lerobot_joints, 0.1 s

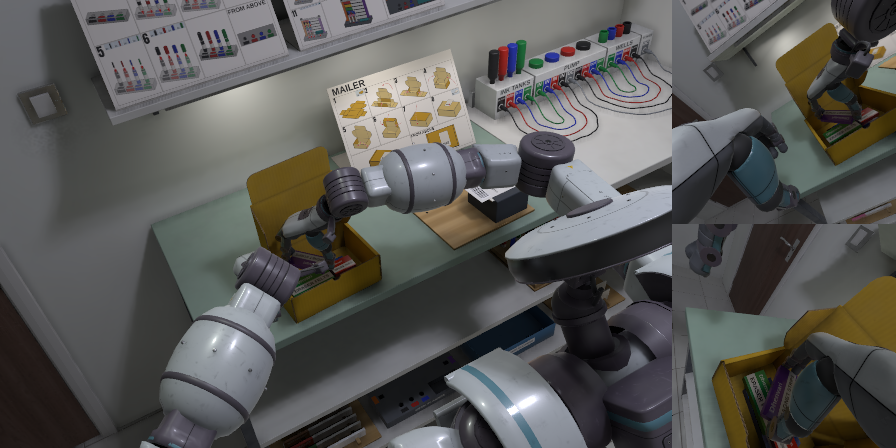R joints 125 15 -84 95 61 -71 43, 771 201 907, 6 -6 -100, 78 63 1, 90, tips 20 6 154, 30 117 157, 7 116 155. L joints 139 86 -87 135 64 -73 56, 621 361 996, 16 1 -99, -98 -5 -16, 59, tips 22 -18 153, 30 -98 155, 6 -98 155. Torso joints 283. Base. Camera -228 524 1879, 71 -29 -64, -46 -88 -11
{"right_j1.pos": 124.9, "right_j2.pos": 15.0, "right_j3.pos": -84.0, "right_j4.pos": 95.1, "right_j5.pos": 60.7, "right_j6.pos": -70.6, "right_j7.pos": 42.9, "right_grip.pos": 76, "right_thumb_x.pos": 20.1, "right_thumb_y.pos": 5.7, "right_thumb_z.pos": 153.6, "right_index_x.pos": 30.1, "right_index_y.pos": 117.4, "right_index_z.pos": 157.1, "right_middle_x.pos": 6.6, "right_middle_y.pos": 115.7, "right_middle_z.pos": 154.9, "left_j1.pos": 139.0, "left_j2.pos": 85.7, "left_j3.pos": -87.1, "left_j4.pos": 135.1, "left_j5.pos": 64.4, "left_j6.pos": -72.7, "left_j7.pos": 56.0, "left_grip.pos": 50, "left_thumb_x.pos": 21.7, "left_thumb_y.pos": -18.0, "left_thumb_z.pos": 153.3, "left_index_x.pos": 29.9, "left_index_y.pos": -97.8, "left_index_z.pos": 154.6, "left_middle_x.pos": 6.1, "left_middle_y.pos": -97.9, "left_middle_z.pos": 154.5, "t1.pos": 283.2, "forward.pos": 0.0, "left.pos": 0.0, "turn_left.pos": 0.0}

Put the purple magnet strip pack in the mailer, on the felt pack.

{"right_j1.pos": 122.7, "right_j2.pos": 15.0, "right_j3.pos": -85.1, "right_j4.pos": 94.5, "right_j5.pos": 58.4, "right_j6.pos": -68.8, "right_j7.pos": 43.0, "right_grip.pos": 64, "right_thumb_x.pos": 19.5, "right_thumb_y.pos": 20.6, "right_thumb_z.pos": 153.7, "right_index_x.pos": 29.7, "right_index_y.pos": 114.1, "right_index_z.pos": 157.6, "right_middle_x.pos": 7.3, "right_middle_y.pos": 103.3, "right_middle_z.pos": 154.5, "left_j1.pos": 139.0, "left_j2.pos": 85.7, "left_j3.pos": -87.0, "left_j4.pos": 135.1, "left_j5.pos": 64.4, "left_j6.pos": -72.7, "left_j7.pos": 56.0, "left_grip.pos": 50, "left_thumb_x.pos": 21.4, "left_thumb_y.pos": -17.1, "left_thumb_z.pos": 153.4, "left_index_x.pos": 29.9, "left_index_y.pos": -97.3, "left_index_z.pos": 154.9, "left_middle_x.pos": 5.6, "left_middle_y.pos": -98.3, "left_middle_z.pos": 154.6, "t1.pos": 282.8, "forward.pos": 0.0, "left.pos": 0.0, "turn_left.pos": 0.0}
